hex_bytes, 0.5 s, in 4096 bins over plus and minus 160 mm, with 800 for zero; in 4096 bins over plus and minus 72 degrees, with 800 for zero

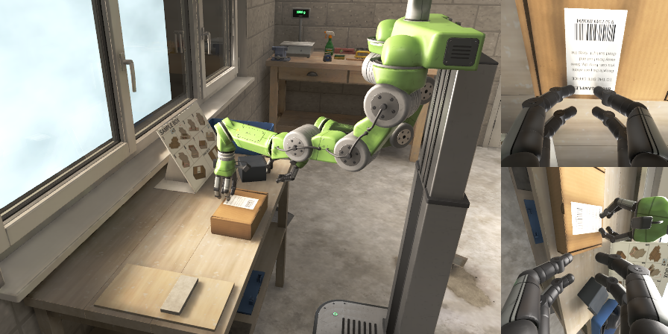R 93 658 1338, -64 74 19, -71 -67 21, 33, tips 18 -25 146, 18 24 146, -18 24 147, -18 -25 147. L -91 738 1324, -4 100 2, -29 1 -96, 27, tips 18 20 146, 18 -22 147, -18 -20 146, -18 20 147. Base. Camera 822, 0 43 90, 100 0 0

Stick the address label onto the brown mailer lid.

7FF804809800800800BD180080080080080080080080080080080080089495355E8267D27D39427F78977FA80077F7E48007627FF8008A2808804800800
